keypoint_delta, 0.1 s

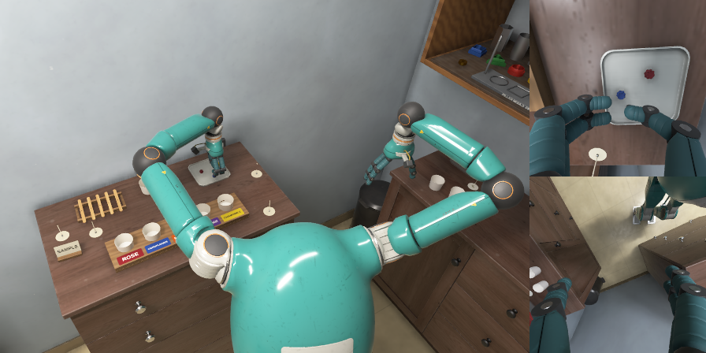R 426 889 952, 0 100 0, -99 0 -15, 126, tips 0 -75 146, 12 74 147, -12 74 147. L -144 1058 1143, 0 100 -3, -42 3 91, 15, tips 0 17 129, 12 -15 130, -12 -15 130. Base. Camera 1099, 2 69 73, 100 -4 0

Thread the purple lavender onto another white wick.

R500500500 L512504526491499496505501517t500499500i500500500m500500500 B500500500
